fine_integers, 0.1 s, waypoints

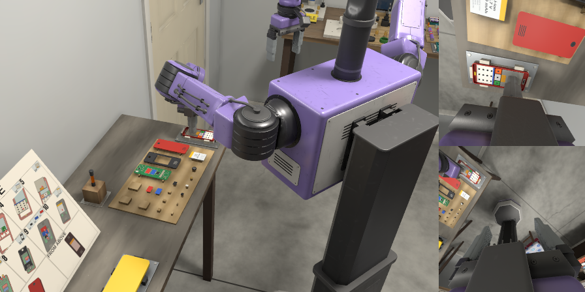R 400 -139 357, 0 0 -100, 0 -100 0, 94. L 592 77 40, 0 0 -100, 77 64 0, 0. Base. Camera -523 771 962, 64 -47 -61, -57 -82 3
40048,-13851,35698,-31411,6,8,9400,59246,7656,3970,-13346,-28414,28,0,0,0,0

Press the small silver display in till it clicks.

40044,-13835,35727,-31413,7,5,9400,59227,7648,2378,-13498,-28365,14,39,-5,-2,1
